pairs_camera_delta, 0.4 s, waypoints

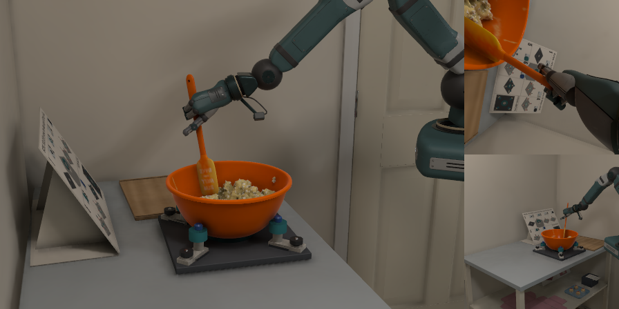R -122 -91 1535, -67 36 65, -65 14 -75, 0, tips 64 97 79, 23 46 56, 5 45 53. Base. Camera 606, 0 -96 -28

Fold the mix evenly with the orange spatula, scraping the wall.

position x=+34 y=+49 z=-53 rotation rx=+3.9 ry=-8.2 rz=+2.0 thumb thumb_x=+0 thumb_y=-1 thumb_z=+1 index index_x=+0 index_y=+2 index_z=-1 middle middle_x=+0 middle_y=+2 middle_z=-1 | base forward=+0 left=+0 turn_left=-0.1
